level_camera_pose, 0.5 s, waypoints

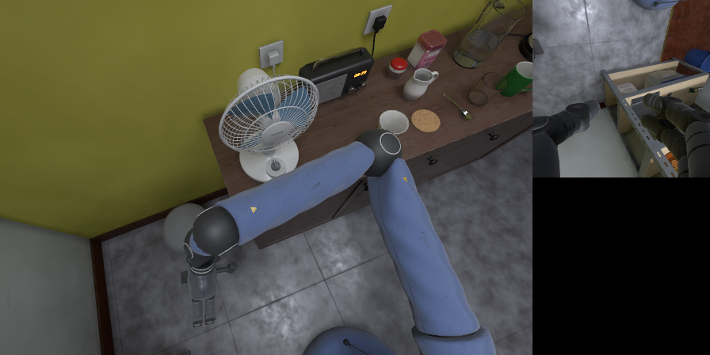R -220 770 -47, -20 85 -49, 29 -43 -86, 56, tips 0 -40 176, 15 38 178, -15 38 178. Camera 1615, -5 92 39, 100 5 0
R445692238480585451529457414056t500500500i500500500m500500500

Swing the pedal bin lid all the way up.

R427738245488599505519507402056
